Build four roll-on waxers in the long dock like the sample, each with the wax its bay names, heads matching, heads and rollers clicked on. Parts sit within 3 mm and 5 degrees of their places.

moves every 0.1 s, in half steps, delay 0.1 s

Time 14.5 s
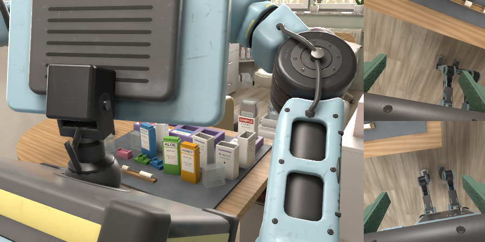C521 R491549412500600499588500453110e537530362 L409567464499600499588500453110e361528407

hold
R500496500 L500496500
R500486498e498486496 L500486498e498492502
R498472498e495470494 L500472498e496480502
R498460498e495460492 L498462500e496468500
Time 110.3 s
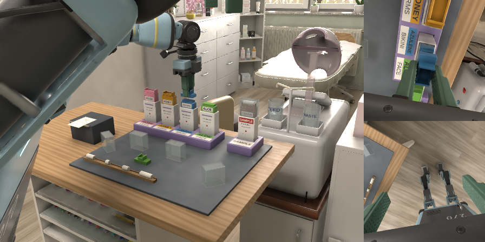C521 R510509382500600500517500401110e489490317 L498592544499600500556500583023e438531497

L500516502
L500512500
L500510498
L498510500
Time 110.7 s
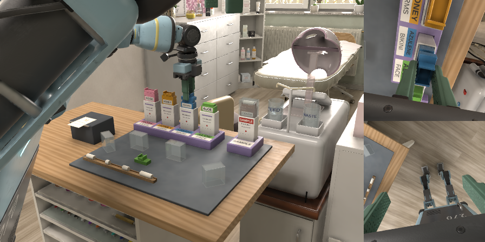C521 R510509382500600500517500401110e489490317 L498595544499600500556500583023e438532498

L498516500
L498524500
L500532502
L500538502
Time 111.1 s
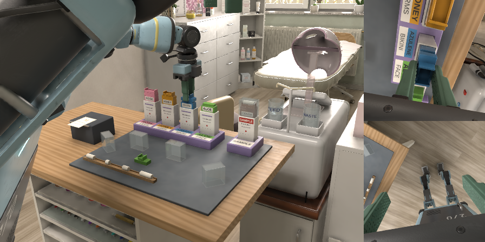C521 R510509381500600500517500401110e489490317 L498595543499600501555500583023e438532498

hold
hold
L498538504
hold
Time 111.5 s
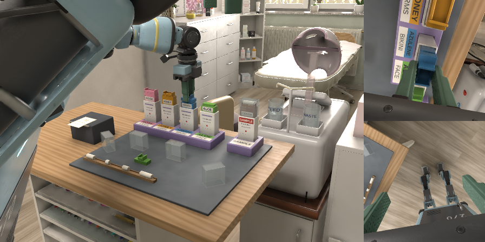C521 R510509381500600500517500401110e489490317 L498597543499600501556500583023e438533497

hold
L498510502
L498494502
L498492502
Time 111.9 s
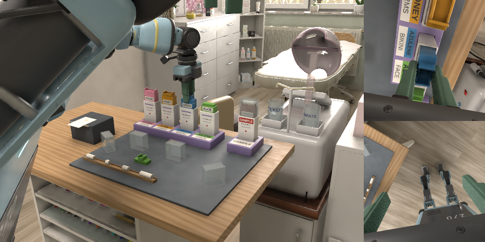C521 R510510382499600500517500401110e489490317 L498597544499600500556501583023e438533498

hold
hold
hold
L500500502
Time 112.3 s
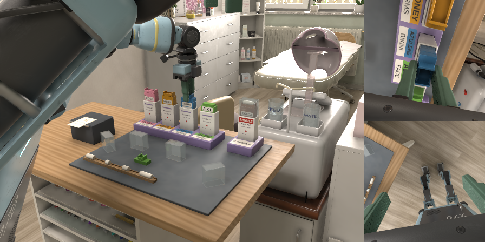C521 R510509382500600500517500401110e489490317 L498596544499600500556500583023e437532498

hold
L500502500
L500504500
L500504500
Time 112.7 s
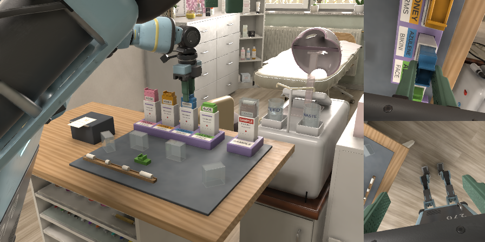C521 R510509382500600500517500401110e489490317 L498596544499600500556501583023e438533498

L500502500500500500510
L500500500500500500509
L500500500
hold
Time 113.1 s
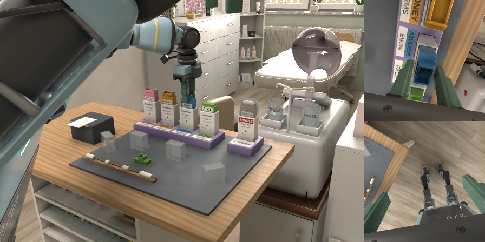C521 R510509382500600500517500401110e489490317 L498596544499600500556501583032e438533498

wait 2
L500484500
L498468500
L498464500
L496472496500504500532
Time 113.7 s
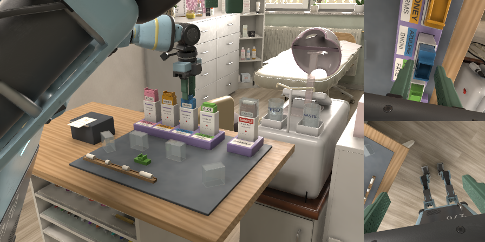C521 R510509382500600500517500401110e489490317 L498593544499600500556500583032e437531498

L489486485500516500500
L475496470500528500500
L462500453500544500500e420510523
L452500440500556500500e412524524
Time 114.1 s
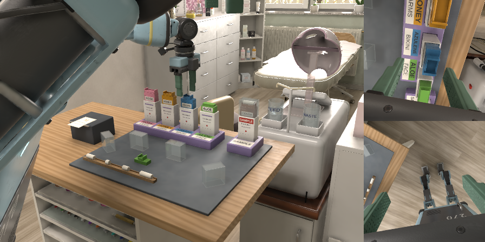C521 R510509382499600500517500401110e489490317 L494589539499600500568500573064e426530501

L448500432500562500500
L447500430500564500500
L446506431498564502500
L444514431498564502500
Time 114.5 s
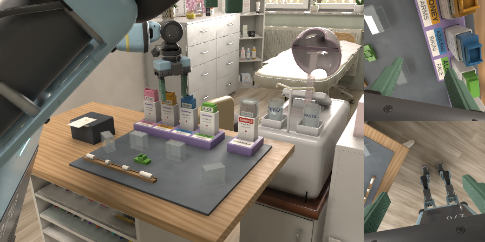C521 R510509382499600500517500401110e489490317 L483589524500600501594500534064e407539504

L446534433498562502500
L448558436498560502500
L452576440498556502500
L455582444498552500500e451542488
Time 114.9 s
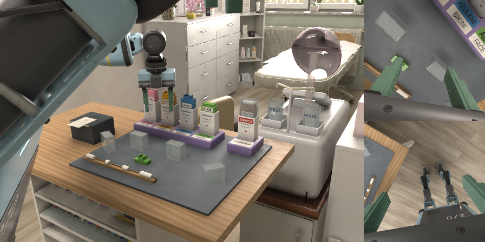C521 R510509382499600500517500401110e489490317 L473597511500600500600500493064e397549503

L457582448500550500500e453536486
L457580450500548500500
L468564459498538500500
L475546470498526500500
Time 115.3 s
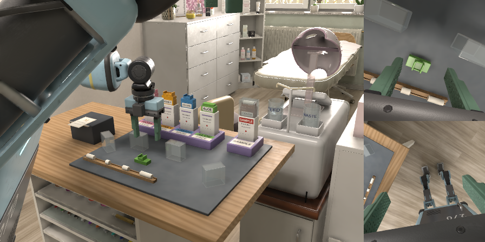C521 R510509382500600500517500401110e489490317 L463616497500600500588500452064e386559499

L486526483500514500500
hold
hold
hold
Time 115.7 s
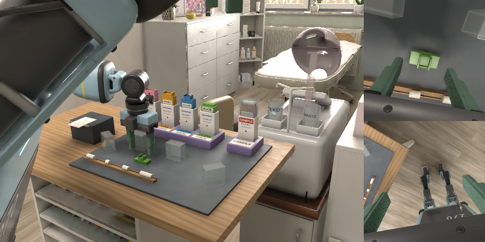C521 R510509382500600500517500401110e489490317 L461621494500600500583500444064e384560499

L500532502
L500560502
L500546502
L502518502
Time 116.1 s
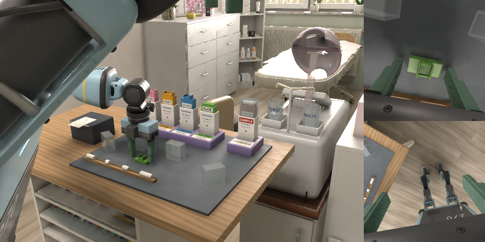C521 R510509382500600500517500401110e489490317 L461629495499600500583500444064e385560499

hold
L500500498
L500500500500500500475
hold
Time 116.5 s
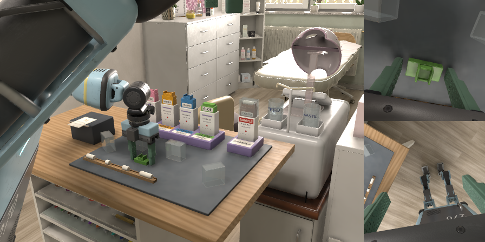C521 R510509382500600500517500401110e489490317 L461630495500600500583500444064e386560499

L500500500
hold
hold
hold
L500486500
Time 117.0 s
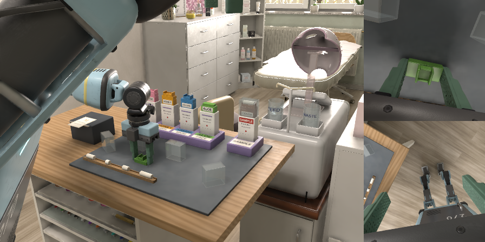C521 R510509382500600500517500401110e489490317 L461630495500600500583500444049e386560499

L504466502
L517442511
L532424521
L547420530
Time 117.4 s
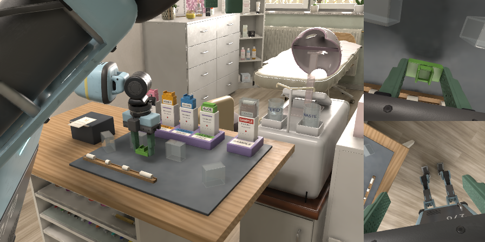C521 R510509382500600500517500401110e489490317 L464618497500600500583500444049e388558500

L556426537
L560428539
L560428539
L564434540
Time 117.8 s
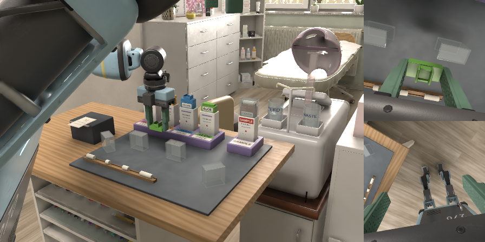C521 R510509382500600500517500401110e489490317 L475604505499600500583500444049e397550503

L568442544
L575460549e580436495
L581478553e591448488
L585492555e599456479
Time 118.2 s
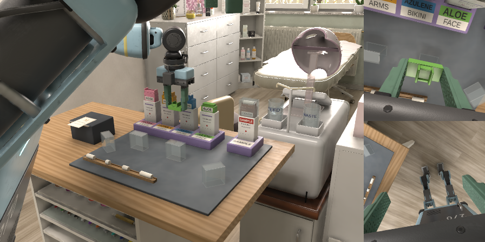C521 R510509382500600500517500401110e489490317 L493593517499600500583501445049e418532502

L585498555e606470472
L577500551e604488468
L568502546
L556502539
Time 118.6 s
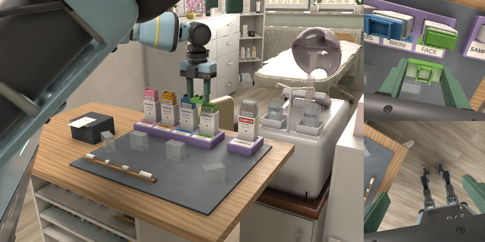C521 R510509382500600500517500401110e489490317 L510592528499600500583500445049e442528495

L539502529
L522502516
hold
hold
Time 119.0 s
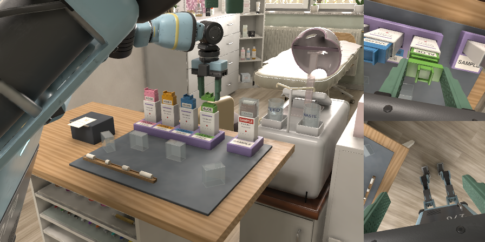C521 R510509382500600500517500401110e489490317 L516592532499600500583501445049e451531491

hold
hold
L498508502500502500500
L498516502
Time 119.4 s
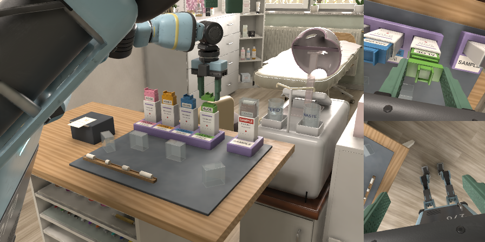C521 R510509382500600500517500401110e489490317 L516592532499600500583501444049e451531491

L498516502
L500512500
L500510500
L500510500
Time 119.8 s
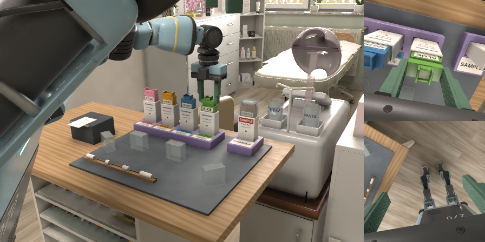C521 R510509382500600500517500401110e489490317 L515595533500600500583501444049e451533491

L500516500
L500522500
L500530500
L498536502
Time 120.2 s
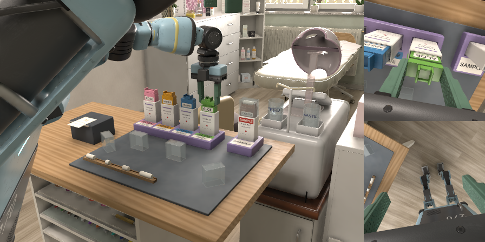C521 R510509382500600500517500401110e489490317 L516596532500600500583500444049e451533491

L498534502
hold
hold
hold
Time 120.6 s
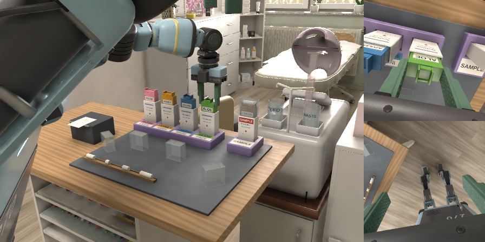C521 R510509381500600500517500401110e489490317 L516597532500600501583500444049e452534491

L498510502
L498496502
L498492502
hold
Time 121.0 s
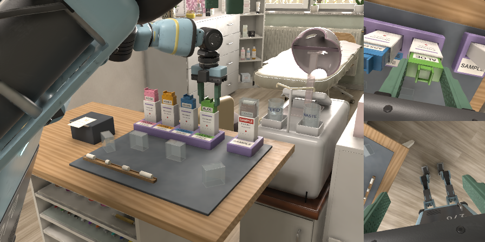C521 R510510382499600500517500401110e489490317 L516596533499600500583500444049e451533491

hold
hold
hold
L502504500
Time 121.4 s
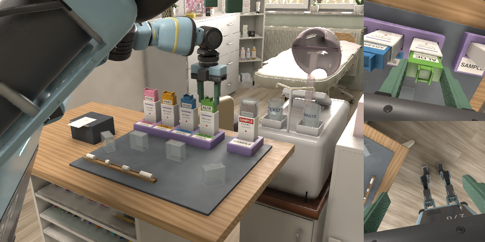C521 R510509382500600500517500401110e489490317 L515596533499600500583501444049e451533491

L500506500
hold
L500502500500500500510
L500500500500500500509
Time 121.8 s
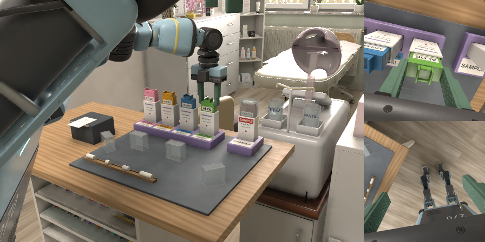C521 R510509382500600500517500401110e489490317 L515596533499600500583501444049e451533491

hold
hold
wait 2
L500484500
L500468500
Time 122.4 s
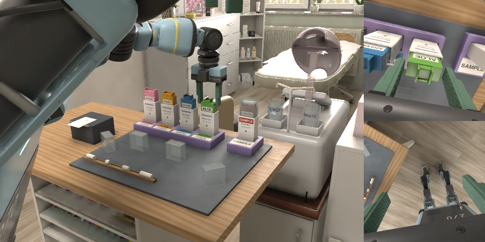C521 R510509382500600500517500401110e489490317 L515596533499600500583501444058e451533491

L500464498
L500470498500500500497
L493484491500500500497
L482496478
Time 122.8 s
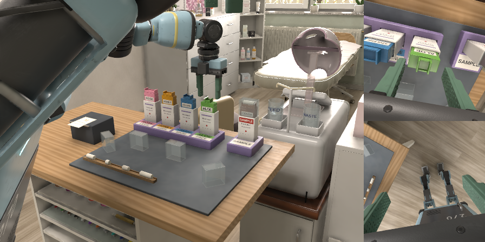C521 R510509382500600500517500401110e489490317 L515590532500600500583500444055e451530491

L466500461
L455500446
L446500433
L437500421
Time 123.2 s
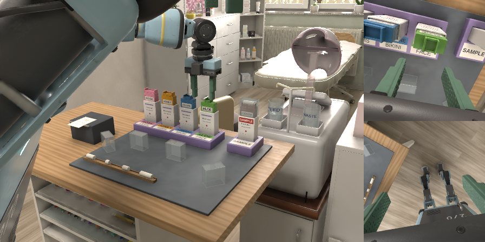C521 R510509382499600500517500401110e489490317 L509589524500600501583501444055e438526497

L432500416
L432502414
L432508416498500502500
L432518418
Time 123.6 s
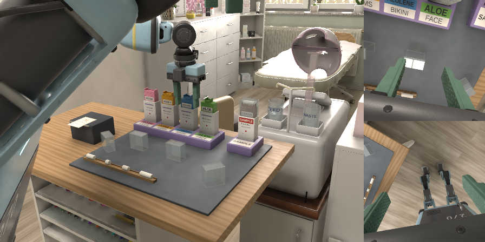C521 R510509382499600500517500401110e489490317 L495589506500600501583500444055e418530502

L437536423
L444558431
L448572434
L450576438
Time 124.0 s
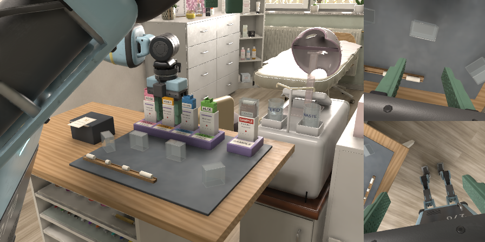C521 R510509382499600500517500401110e489490317 L480599487500600501583500444055e405542504

L450576440
L450576440
L457568448
L466552459
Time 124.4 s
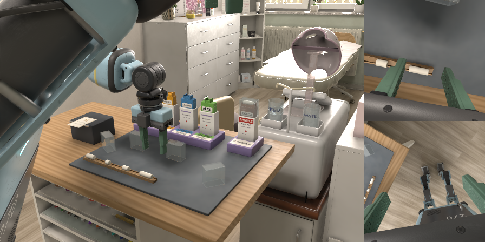C521 R510509382500600500517500401110e489490317 L471614475500600500583500444055e401547503

L480532474
L491514489
hold
hold
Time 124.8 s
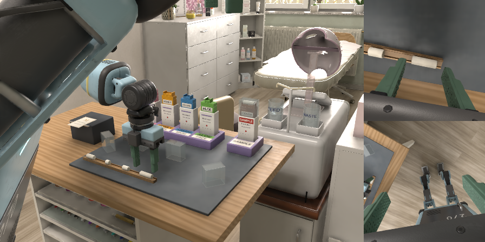C521 R510509382500600500517500401110e489490317 L466622469500600500583500444055e400549503

hold
hold
L502514502500498500500
L502526502
L500520500
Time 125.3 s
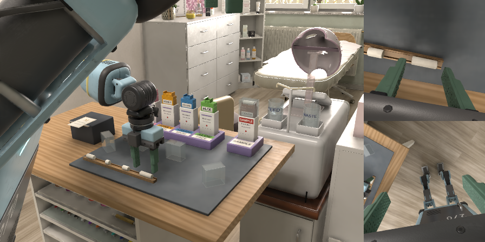C521 R510509382500600500517500401110e489490317 L466624469500600500583500445055e401548504

L500510500
hold
hold
L500500500500500500475
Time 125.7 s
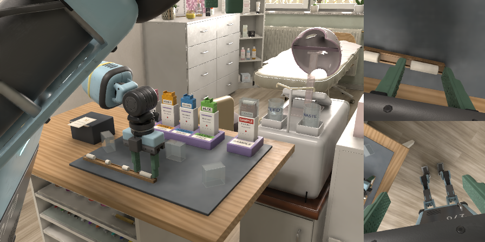C521 R510509382500600500517500401110e489490317 L466626469500600500583500445055e402547504

hold
hold
hold
hold
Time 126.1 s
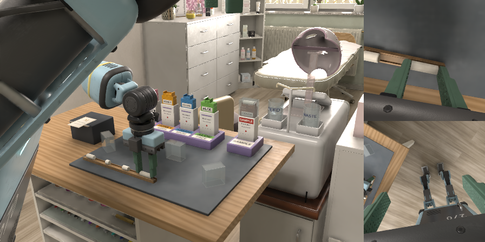C521 R510509382500600500517500401110e489490317 L466626469500600500583500445041e402547504

hold
L500482502
L501462506
L500438524e466522497
L500420544
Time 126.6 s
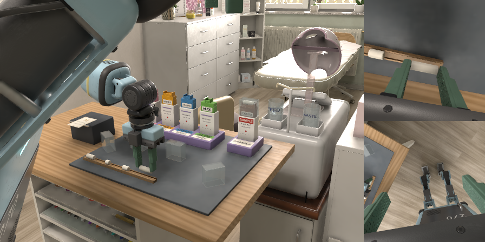C521 R510509382500600500517500401110e489490317 L466620470500600500583500444041e399549503

L498416562
L499418574
L499422576
L499424578
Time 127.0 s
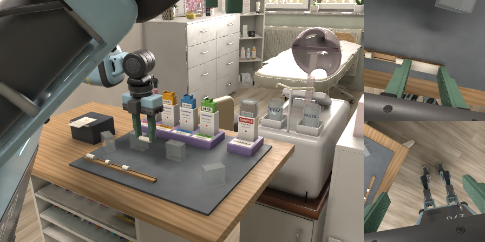C521 R510509382500600500517500401110e489490317 L466602484500600499583500445041e392555501

L500430584
L500438588
L499458597
L499480604
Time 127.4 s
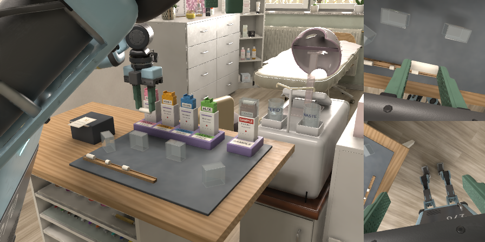C521 R510509382500600500517500401110e489490317 L465587503500600499583500444041e392555502

L500492610
L500498610
L500502610
L498502613
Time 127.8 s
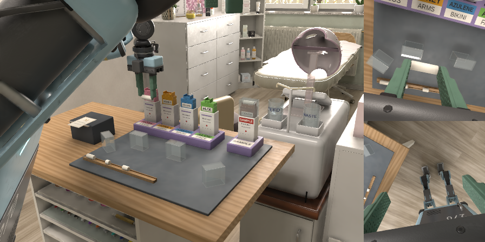C521 R510509382500600500517500401110e489490317 L465586530499600499583500445041e396550503

L500502612
L500502608
L499502599
L500500586e562458500
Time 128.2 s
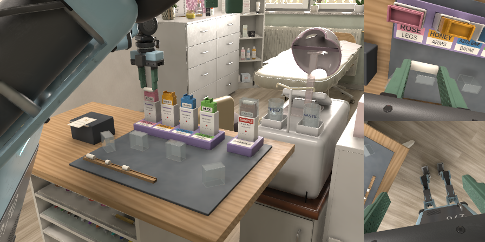C521 R510509382500600500517500401110e489490317 L464586553499600498583500445041e406539504

L501500574
L501504558
L502500542
L502500520
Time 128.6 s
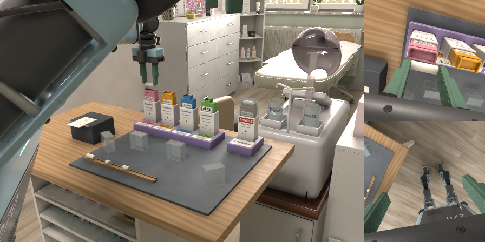C521 R510509382500600500517500401110e489490317 L463586566499600499583500445041e421534502

L501500506
hold
hold
L500510500
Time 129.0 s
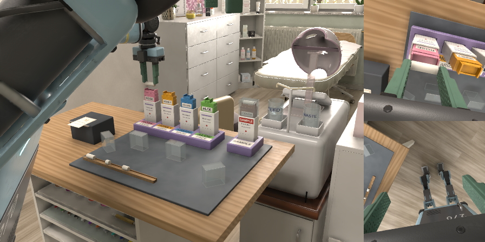C521 R510509382500600500517500401110e489490317 L464586566499600500583500445041e422534502

L500518500
L500520500
L500516502
L500512500
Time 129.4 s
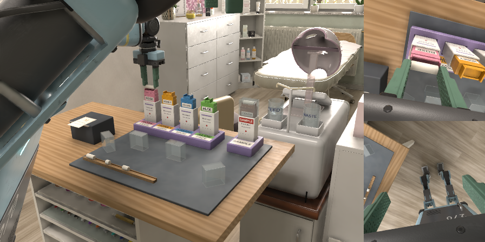C521 R510509382500600500517500401110e489490317 L464589566499600499583500445041e422535502

L500512500
L500514500
L500516500
L500524502500502500500
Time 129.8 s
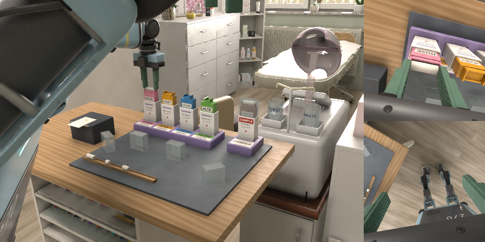C521 R510509382500600500517500401110e489490317 L464591566499600500583500445041e422535502

L498530502
L498532502
hold
hold
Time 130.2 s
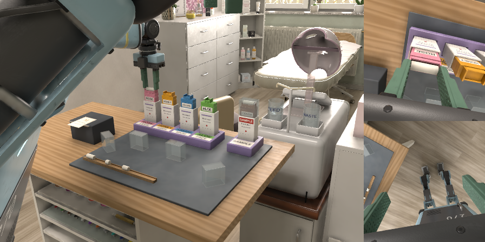C521 R510509381500600500517500401110e489490317 L464591566500600501583500444041e422536502

hold
L498512502
L498496502
L498492502
hold
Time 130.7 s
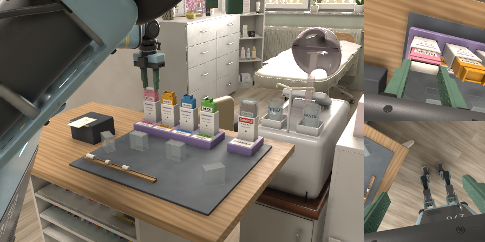C521 R510510382499600499517500401110e489490317 L464591567499600499583500444041e421535502

hold
hold
hold
L500504500
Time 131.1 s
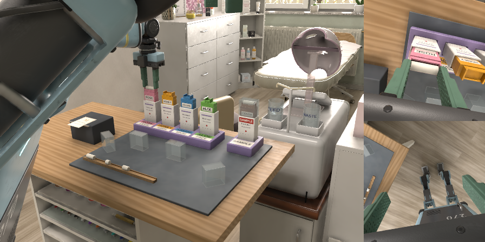C521 R510509382500600500517500401110e489490317 L464590566500600500583500444041e421535502

L500506500
hold
L500500500500500500510
hold
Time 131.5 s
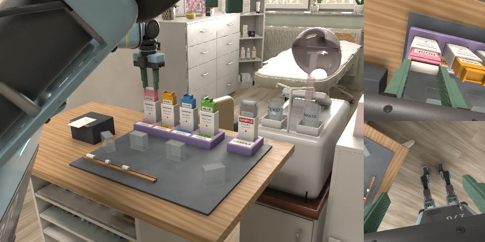C521 R510509382500600500517500401110e489490317 L464591566500600500583500444041e421536502

hold
hold
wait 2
L500490500
L498480498
